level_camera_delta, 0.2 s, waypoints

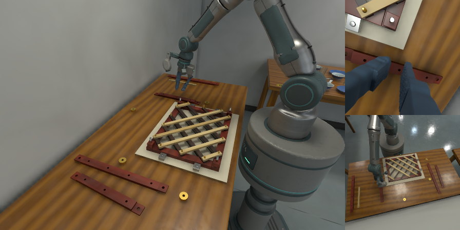R 40 478 995, -18 98 5, -94 -18 30, 21. Base. Camera 576, 1 56 83, 100 -2 0

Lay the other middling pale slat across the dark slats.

R507500554501536502500 B500500500
